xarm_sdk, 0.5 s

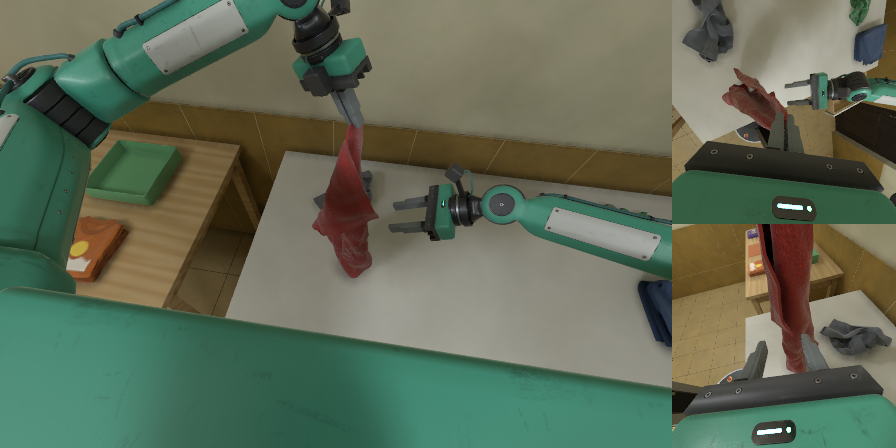R 508 -71 1146, 10 85 -52, 99 -11 1, 50. L 555 42 1357, -5 -43 -90, -42 -81 41, 3. Base. Head 9 57. Camera 126 10 1692, 53 8 -84, 15 -99 0
right.set_servo_cartesian([508.0, -70.5, 1146.4, 179.2, -58.5, 84.1])
right.set_gripper_position(388)
left.set_servo_cartesian([555.3, 41.7, 1356.8, 155.5, -8.5, -23.9])
left.set_gripper_position(22)
base.move(0.0, 0.0, 0.0)
head.move(8.5, 57.3)

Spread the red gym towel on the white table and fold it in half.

right.set_servo_cartesian([511.8, -30.3, 1123.4, 179.2, -58.5, 84.0])
left.set_servo_cartesian([554.7, 41.9, 1356.8, 155.5, -8.5, -24.0])
left.set_gripper_position(29)
base.move(-0.1, -0.1, 0.0)
head.move(8.4, 57.3)
